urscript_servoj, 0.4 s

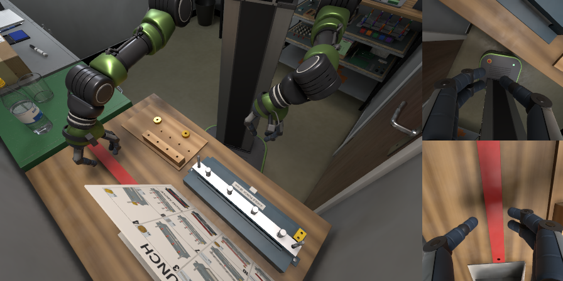R joints 9 2 86 -13 -49 -160, 534 -308 66, 0 0 -100, -92 40 0, 48, tips 0 -33 145, 12 32 147, -12 32 147. L joints -6 -23 115 39 -85 99, 319 127 104, 0 0 -100, 7 -100 0, 22, tips 0 20 145, 12 -19 147, -12 -19 147. Torso joints 812. Base. Camera 733 97 604, -55 -17 -82, -33 95 2
servoj([0.1488, 0.0351, 1.4988, -0.2228, -0.8596, -2.7970]) # right
rq_move(159) # right
set_thumb([0.000, -0.033, 0.145]) # right
set_index([0.012, 0.032, 0.147]) # right
set_middle([-0.012, 0.032, 0.147]) # right
servoj([-0.0989, -0.3975, 2.0029, 0.6888, -1.4844, 1.7220]) # left
rq_move(211) # left
set_thumb([0.000, 0.020, 0.145]) # left
set_index([0.012, -0.019, 0.147]) # left
set_middle([-0.012, -0.019, 0.147]) # left
set_torso([0.812])
set_base([0.000, 0.000, 0.0000])

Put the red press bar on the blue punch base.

servoj([0.1483, 0.0614, 1.3341, -0.2559, -0.7246, -2.7503]) # right
rq_move(158) # right
rq_move(210) # left
set_index([0.012, -0.020, 0.147]) # left
set_middle([-0.012, -0.020, 0.147]) # left
set_base([0.000, 0.000, 0.0001])
